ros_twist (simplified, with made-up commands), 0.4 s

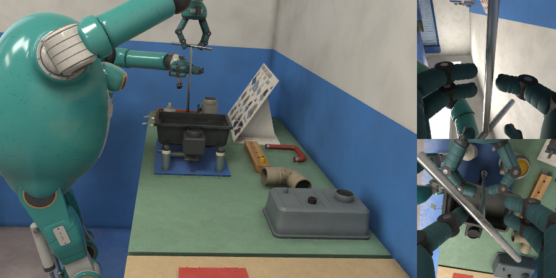R 444 95 388, 1 -1 -100, 100 6 1, 40, tips 0 -29 145, 12 28 146, -12 28 147. L 436 84 293, -2 -100 2, 100 -2 1, 18, tips 0 18 129, 12 -17 130, -12 -17 130. Base. Camera -34 -1387 572, 34 89 -32, 94 -33 7

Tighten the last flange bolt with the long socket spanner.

right_twist: {linear: {x: 0.011, y: -0.003, z: -0.001}, angular: {x: 0.01, y: -0.02, z: -2.20}}
right_gripper: {position: 0.040}
right_thumb: {thumb_x: 0.000, thumb_y: 0.000, thumb_z: 0.000}
right_index: {index_x: 0.000, index_y: 0.000, index_z: 0.000}
right_middle: {middle_x: 0.000, middle_y: 0.000, middle_z: 0.000}
left_twist: {linear: {x: 0.000, y: 0.000, z: 0.000}, angular: {x: 0.00, y: 0.00, z: 0.00}}
left_gripper: {position: 0.017}
left_thumb: {thumb_x: 0.000, thumb_y: 0.000, thumb_z: 0.000}
left_index: {index_x: 0.000, index_y: 0.000, index_z: 0.000}
left_middle: {middle_x: 0.000, middle_y: 0.000, middle_z: 0.000}
cmd_vel: {linear: {x: 0.000, y: 0.000}, angular: {z: 0.000}}
